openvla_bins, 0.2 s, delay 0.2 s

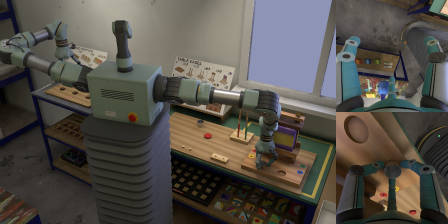R 476 259 1660, 2 87 50, -97 -10 21, 43, tips 0 -29 146, 27 15 146, -25 15 147. L -541 -215 1778, 3 87 50, 98 -11 13, 142, tips 0 82 147, 71 -41 147, -71 -41 147. Base. Camera 1131, -3 -86 -50

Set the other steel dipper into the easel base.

128 124 126 128 128 128 84 128 128 128 128 128 128 128 128 128 128 128 128 128 128 128 255 128 128 128 128 128 128 128 128 128 128 128 128
